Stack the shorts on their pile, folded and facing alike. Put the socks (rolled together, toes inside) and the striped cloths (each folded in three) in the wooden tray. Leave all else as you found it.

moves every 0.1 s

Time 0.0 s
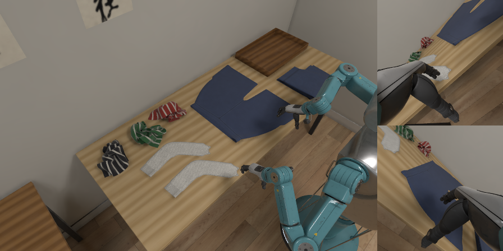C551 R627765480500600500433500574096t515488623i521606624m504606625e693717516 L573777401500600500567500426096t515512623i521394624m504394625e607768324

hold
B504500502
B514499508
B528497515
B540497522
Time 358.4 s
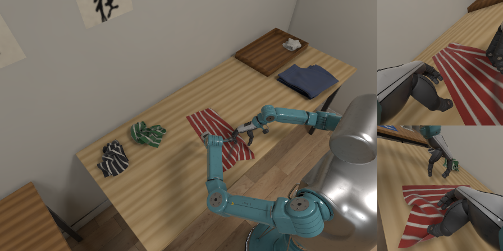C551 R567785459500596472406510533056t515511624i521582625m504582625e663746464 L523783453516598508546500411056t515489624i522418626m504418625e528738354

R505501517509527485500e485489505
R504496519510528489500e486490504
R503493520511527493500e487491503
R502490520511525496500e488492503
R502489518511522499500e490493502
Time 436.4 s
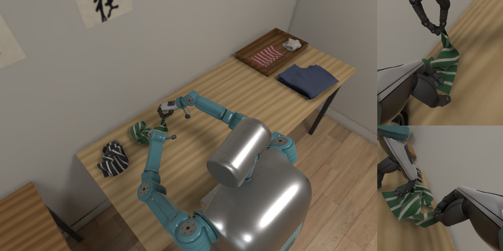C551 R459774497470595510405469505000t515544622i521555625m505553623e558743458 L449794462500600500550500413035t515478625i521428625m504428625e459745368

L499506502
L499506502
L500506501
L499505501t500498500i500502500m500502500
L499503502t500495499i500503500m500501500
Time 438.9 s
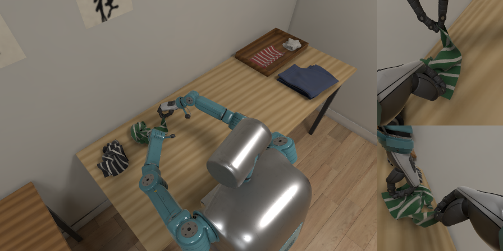C551 R459774497470595510405469505000t515544622i521555625m505553623e558744458 L447797466500600500550500414000t515456622i521446624m504444624e461738373

L499501501t500506502i500498501m500500501
Lt500499500i500499500m500499500
Lt501492498i500504499m500501500e500495501
Lt501487496i500506498m500503499
Lt501490496
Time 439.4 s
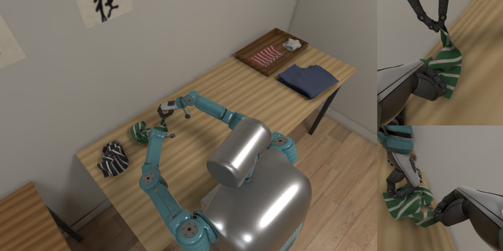C551 R459774497470595510405469505000t515544622i521555625m505553623e558743458 L446797467500600500551500414000t515456623i521447624m504445624e461737373

Lt501494497
Lt502493497i499505498
L500501501t502488496i499509497m500503499
Lt500502502i500501501m500502501
Li500501501
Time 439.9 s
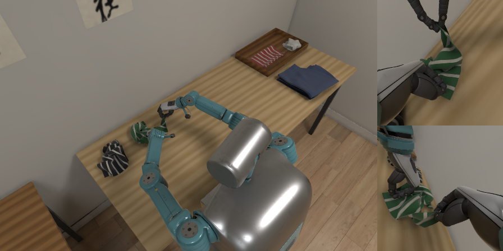C551 R459774497470595510405469505000t515544622i521555625m505553623e558743458 L446797467500600500551500414000t514457623i521448625m504448624e461737374

Lt501500502i500503501m500503502
Lt501497500i500504500m500504500
Lt501495500i500505499m500505500
L500502500t501495498m500502499
Lt502487495i499509496m500503498
Lt503480492i498514494m501505497
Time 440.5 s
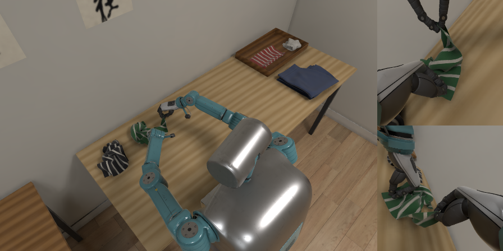C551 R459774497470595510405469505000t515544622i521555625m505553623e558743458 L446797467500600500550500414000t514457625i522450625m504451625e461737374

Lt503478491i498514494m501506497
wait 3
Lt503481492
hold
hold
R500498500 L501497498503500501500t503485494i497510496m500504498
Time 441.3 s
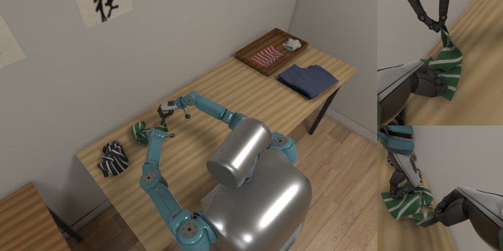C551 R459774497470595510405469505000t515544622i521555625m505553623e558743458 L446797467500600500551500414000t514455624i523451625m504451625e461737374

R501494500 L502492496506499503500t502492497i498506498m500502499e481500487
R502491499 L501488494508498505500t501505500i499497500m500494500
R503490499 L502487494508497505500t502508500i500497499m500493501
R503490499500501501500 L504490493510495504500i500492501m500493500
R503489499499502502500 L507495492514493503500i500494500m500497500
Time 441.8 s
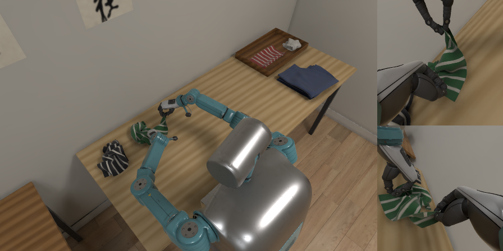C551 R460770496469595510405469505000t515544622i521555625m505553623e560743459 L447792465492599514554516417000t515462624i521448625m504445625e452738366

R504489498498503503500 L508498491516492503500t500504500i500494500m500496500
R504489499498503503500 L509499492516492503500t500502500m500498500
R504490499499503503500 L509499493517492502500t500506500i500494500m500494500
R504489499499503503500 L508499492517491502500t500504500m500496500
R504489499499503503500 L509499491517491503500t500506500i500494500m500494500
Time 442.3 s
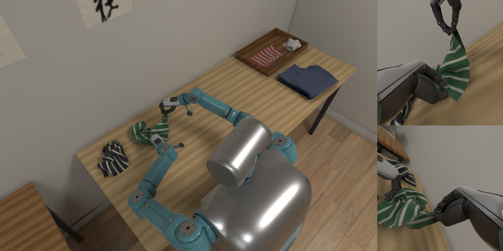C551 R462764496465593510407464511000t515544622i521555625m505553623e564744461 L451791461483590540564541435014t515467624i521439626m504439625e450749357

R504489499498503503500 L509499492516491503500t500502500i500497500m500497500
R504489499498503503500 L509500492516492503500t500505500i500495500m500495500e509518493
R505489499499503503500 L509500493517492503500t500502500i500497500m500497500e511517495
R504489498499503503500 L509500492517491503500t500506500i500494500m500494500
R504489498498503503500 L509500493516491503500t500509500i500492500m500492500
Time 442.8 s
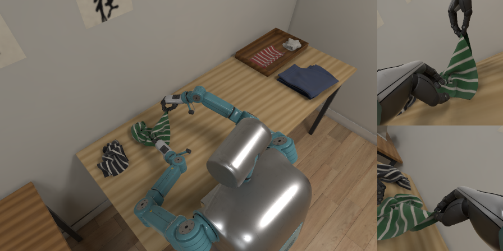C551 R464758495460591509410459517000t515544622i521555625m505553623e568745461 L456789458471573562569561461025t515473624i521433625m504433625e456759353

R503492499499503502500 L507500495512494502500
hold
R500499500
hold
hold
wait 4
